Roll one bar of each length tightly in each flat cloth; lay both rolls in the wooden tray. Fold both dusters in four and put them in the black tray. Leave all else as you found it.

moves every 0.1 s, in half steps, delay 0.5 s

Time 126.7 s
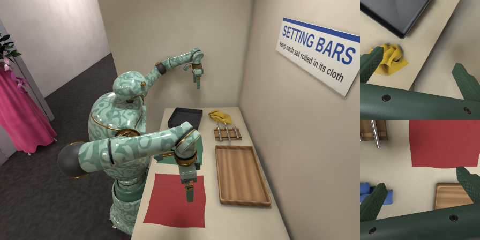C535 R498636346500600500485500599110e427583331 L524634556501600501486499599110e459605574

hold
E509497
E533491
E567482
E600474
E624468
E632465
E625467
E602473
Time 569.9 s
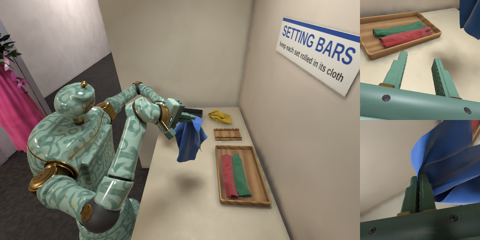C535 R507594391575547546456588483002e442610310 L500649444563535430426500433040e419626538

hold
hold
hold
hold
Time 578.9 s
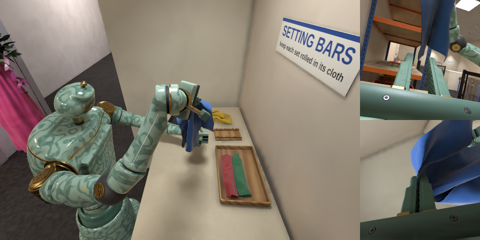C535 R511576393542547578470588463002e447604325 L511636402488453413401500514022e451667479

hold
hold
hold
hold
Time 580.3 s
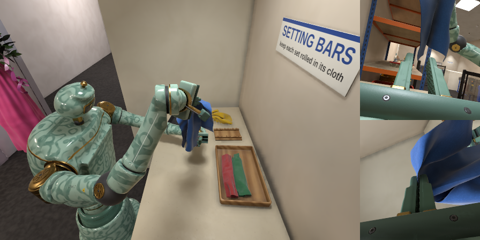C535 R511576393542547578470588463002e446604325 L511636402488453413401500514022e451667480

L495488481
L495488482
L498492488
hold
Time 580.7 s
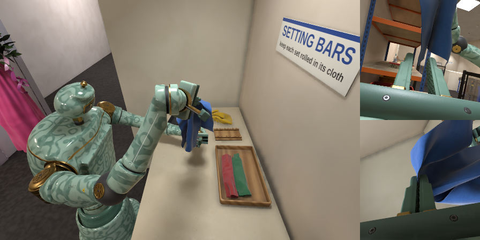C535 R511576393542547578470588463002e446604325 L510633398487453413401500514022e452667477

hold
L498500500500500500493
hold
L498498500500500500496
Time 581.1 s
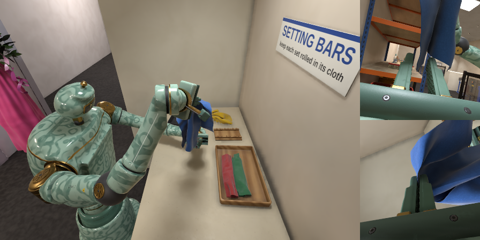C535 R511576393542547578470588463002e446604325 L510631394488453413401500514022e452666476

hold
hold
L498498500500500500496
hold
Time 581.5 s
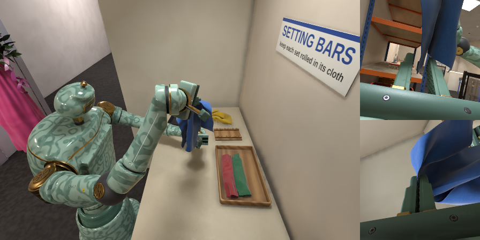C535 R511576393542547578470588463002e446604325 L510631394488453413401500514015e452666475

L498500500500500500497
hold
hold
hold
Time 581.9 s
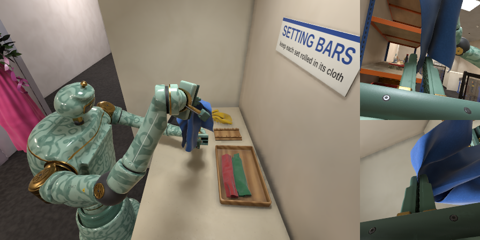C535 R511576393542547578470588463002e446604325 L510631394488453413401500514011e452666475

hold
hold
hold
hold
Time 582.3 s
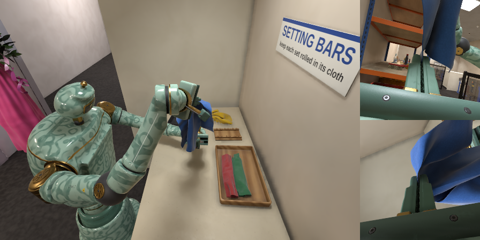C535 R511576393542547578470588463002e446604325 L510631394488453413401500514002e452666475

hold
hold
hold
R497506482498500498500 L499482510513494506500
R497512464497502496500 L501468520524488513500
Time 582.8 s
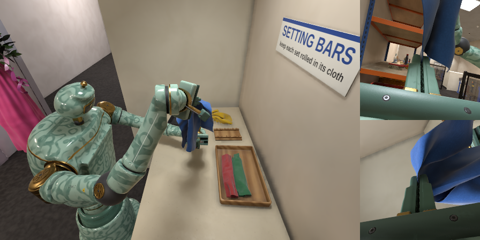C535 R511576393542547578470588463002e446604325 L510631394488453413401500514002e452666475

R493514454497502496500 L502460528531484516500
R494514456497502496500e488514461 L502462526529484516500
R496516458497502496500 L500462526529484516500
R496516458497502496500 L500462526529484516500e499428577
R494516462495502497500 L500460526531484516500e498412569
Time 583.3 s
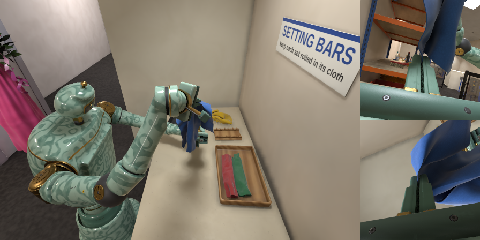C535 R511577391543547577471588463002e446605324 L510629395492458410401496511002e452666478

R493518469497502496500 L500462524529484516500e495408559
R496522474497502496500 L501464522523482519500e493414548
R497522482497502496500 L503466520518482524500
R497516490497500496500 L504468516508480527500
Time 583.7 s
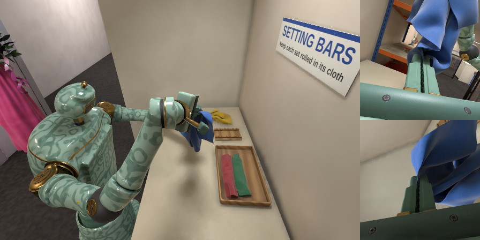C535 R511581380546547576472588462002e444610314 L510620401509480402402482495002e452654498

R495512493497500496500 L504470512500478528500
R497512494497500496500 L501472510496478529500
R497514496497500496500 L501472510496478531500
R498514498 L503472510496478531500
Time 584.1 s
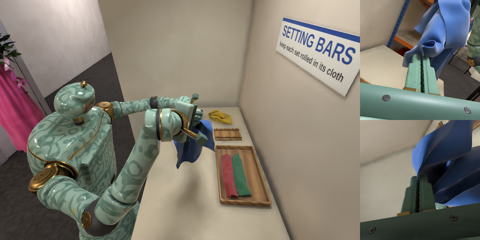C535 R510586375548547574474588461002e442614308 L511613406522499403407471479002e450637509

R498514498498500498500 L503470510496478531500
R498516500497500496500 L503472508498478531500
R496516501497500496500 L501472508498478531500
R496516503497500496500 L501472510496478531500
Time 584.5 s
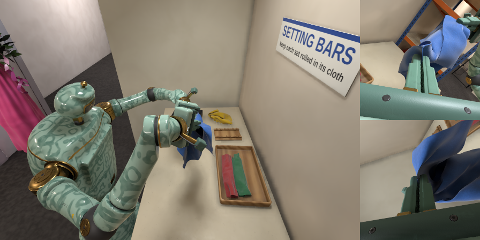C535 R510588373550547573476588460002e441616307 L512608408535503407417455467002e448627513

R498518502 L501472510496476531500
R498518502497500496500 L503474510498476531500
R496516503497500496500 L503474510498476531500
R496516503497500496500 L501474510496478531500
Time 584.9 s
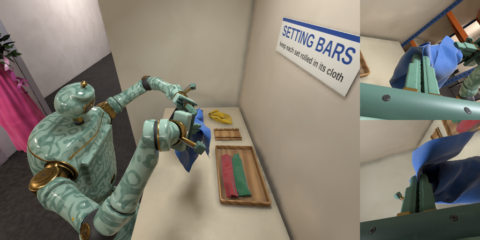C535 R510592373551547572478588458002e441619305 L513602410548510413435437457002e443608514

R499518504497500496500 L499474510496478529500
R499518504 L501474510498478529500
R498518502498500498500 L501474508498478531500
R496516503497500496500 L499474508498478531500
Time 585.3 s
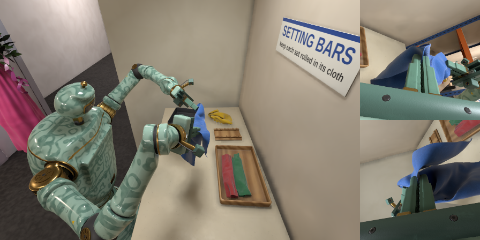C535 R509596374552547572480588457002e440622304 L513597412559519421458424450002e434587510

R497516505497500496500 L498474510496476529500e477470467
R499516504497500496500 L498474510496476529500e486478472
R499518504 L499474510496478529500e494484473
R498518502498500498500 L499474508498478529500e498488472
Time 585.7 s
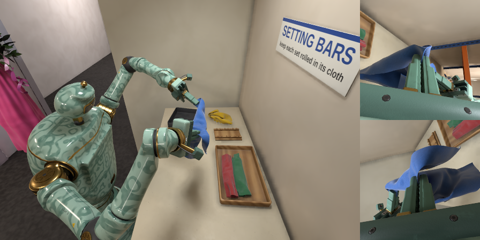C535 R509600374553547571482588456002e440625303 L514592414565531431484416448002e426573502

R496516501497500496500 L497476508498480529500e502492473
R496508503 L497484505499488518500e502496484
R498502502 L498494502499496506500
hold
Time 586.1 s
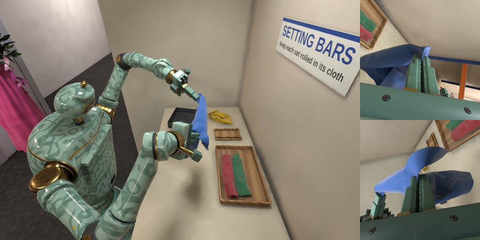C535 R509603375554547570484587454002e440627302 L514586416568543441511414450002e421567495

hold
R498500498498500500523
hold
hold
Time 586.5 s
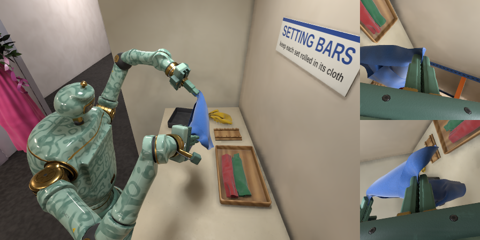C535 R509606376555546570485587453002e439630301 L514582418567553448530417454002e421565490

hold
hold
hold
hold
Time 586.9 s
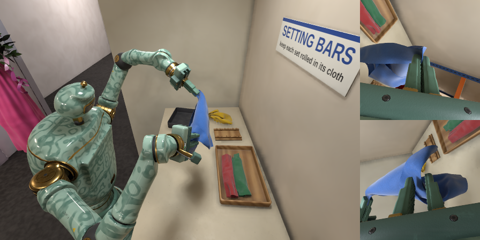C535 R509606375555547569485587453025e439629301 L514582418567553448530417454002e421565490

hold
hold
R477508469493500491503
R455520440485500482505
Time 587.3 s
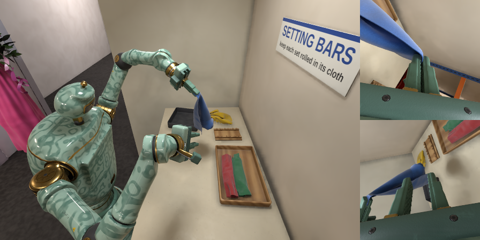C535 R509606375555547569485587453025e439629301 L514582418567553448530417454002e421565490

R448530437482500476500 L495498497
R455538454480500473500
R464544475480500473500
R468548487481498470500
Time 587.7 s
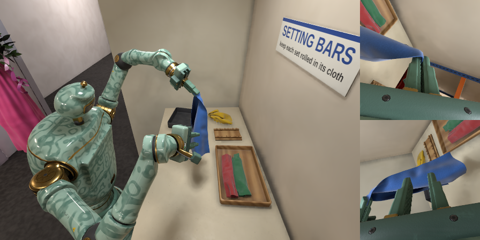C535 R508607374556547568487586451025e437630299 L514583418567553447530416454002e421565490

R470548490481498470500
R473546492484498472500
R483528496489500483500
R492510501497500494500
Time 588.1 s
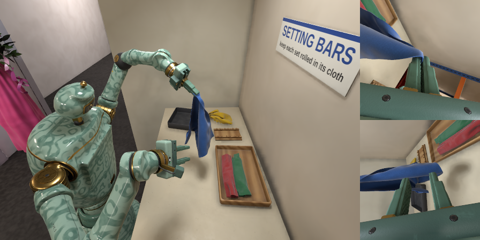C535 R499614363564545563501581441030e428636290 L514582418567553448530417454002e421565490

hold
hold
hold
hold
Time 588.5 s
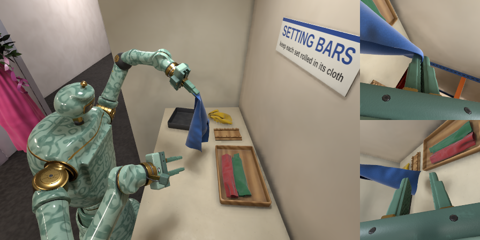C535 R493624361572538558517572432030e418644283 L514582418567553447530417454002e421565490

R500498500
hold
hold
hold
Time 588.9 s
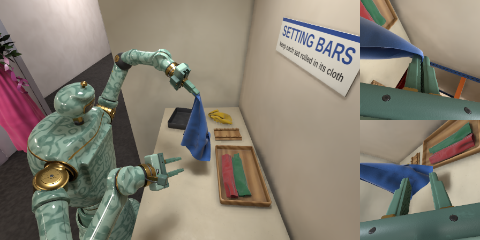C535 R493624361572537558518571432030e417645283 L514582418567553447530416454002e421565490

hold
hold
hold
hold
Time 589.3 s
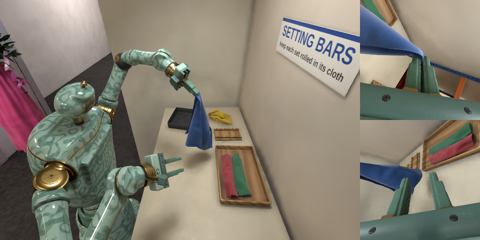C535 R493624361572537558518571432030e417645283 L514582418567553447530416454002e421565490

hold
hold
hold
hold
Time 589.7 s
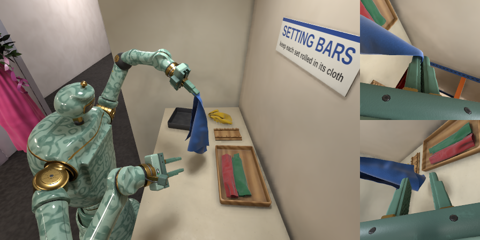C535 R493624361572537558518571432030e417645283 L514582418567553447530416454002e421565490

hold
hold
hold
hold
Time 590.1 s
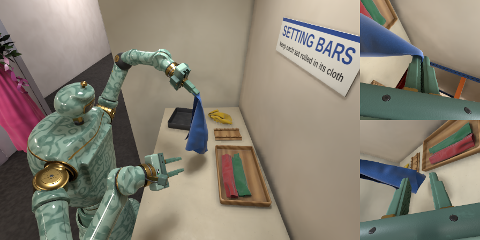C535 R493624361572537558518571432030e417645283 L514582418567553447530416454002e421565490

hold
hold
hold
hold
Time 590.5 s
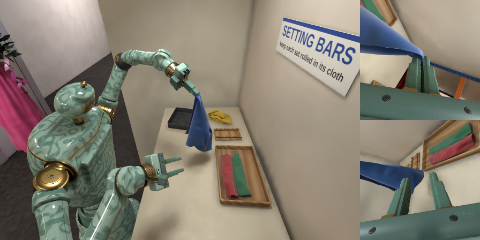C535 R493624361572537558518571432030e417645283 L514582418567553447530416454002e421565490

hold
hold
hold
hold
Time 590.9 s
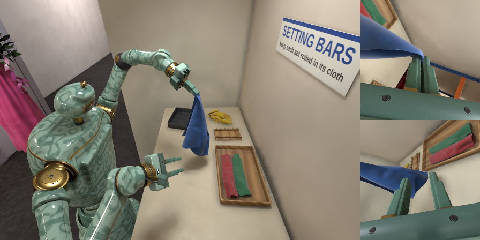C535 R493624361572537558518571432030e417645283 L514582418567553447530416454002e421565490

hold
hold
hold
hold
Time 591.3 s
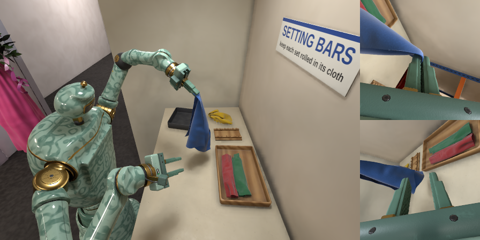C535 R493624361572537558518571432030e417645283 L514582418567553447530416454002e421565490

hold
hold
hold
hold
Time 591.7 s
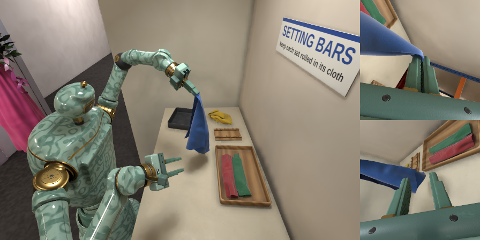C535 R493624361572537558518571432030e417645283 L514582418567553447530416454002e421565490

hold
hold
hold
hold
